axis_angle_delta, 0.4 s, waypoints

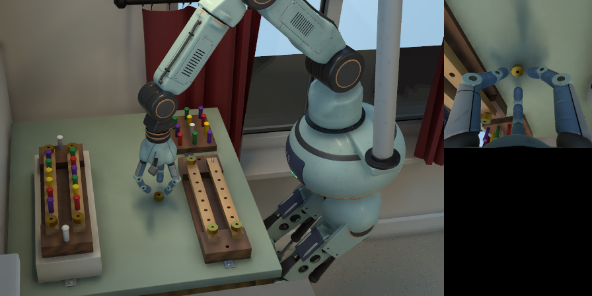R 456 136 48, -1 0 -100, 69 -72 0, 39, tips 0 -27 146, 24 14 146, -24 14 146. Base. Camera 659 1476 1155, -21 -78 -59, -97 22 5

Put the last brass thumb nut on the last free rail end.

position: -0.1 0.1 -1.7; rotation: 0.13 -0.55 0.83 0.4; gripper: 4.0; thumb: 0.0 0.0 0.0; index: 0.0 0.0 0.0; middle: 0.0 0.0 0.0
base: 0.0 0.0 0.0
